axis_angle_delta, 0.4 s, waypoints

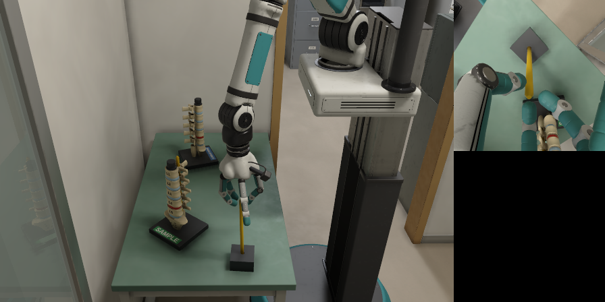R 365 331 976, -6 4 -100, 98 -20 -7, 24, tips 0 -19 145, 111 -36 130, 11 15 145, -13 17 145, -111 -36 130. Base. Camera 396 1250 1679, 1 -86 -51, -100 -1 0

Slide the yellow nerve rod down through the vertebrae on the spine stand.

position: 0.1 0.0 -0.6; rotation: 0.47 -0.83 -0.30 0.1; gripper: 2.6; thumb: 0.0 -0.3 0.2; index: 0.1 0.0 -0.2; middle: 0.1 0.2 0.1; ring: 0.0 0.1 0.1; little: -0.1 0.0 -0.2
base: 0.0 0.0 0.0
